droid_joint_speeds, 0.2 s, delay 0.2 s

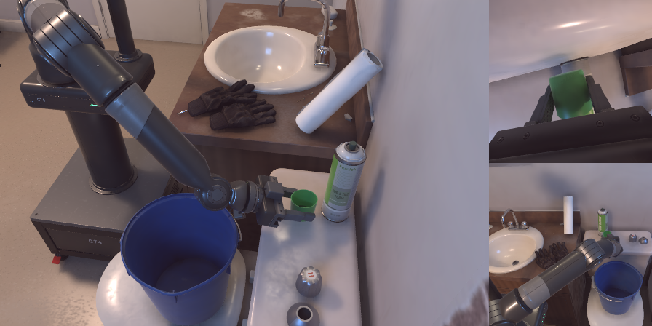R joints -37 73 27 71 86 35 39, 419 755 343, -24 91 -34, -97 -26 1, 51. Camera 992 699 1023, -71 -11 -70, -15 99 0

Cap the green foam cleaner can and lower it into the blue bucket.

[0.15, -0.22, 0.14, 0.12, 0.02, 0.20, -1.26, 0.56]
